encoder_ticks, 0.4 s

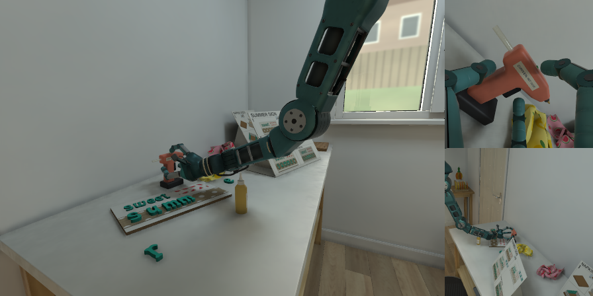R joints 0 14 54 91 -40 -37, 651 84 98, 100 9 2, 7 -89 45, 65, tips 0 -42 151, 35 20 151, -35 20 151. Torso joints 743. Base. Camera -29 463 287, 72 -67 -19, -68 -73 -3
2048,2206,2667,3079,1593,1630,65,0,-42,151,35,20,151,-35,20,151,743,0,0,2048

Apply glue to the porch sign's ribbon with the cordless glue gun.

2041,2278,2554,3131,1601,1568,70,0,-44,152,37,22,151,-38,22,151,743,0,0,2048
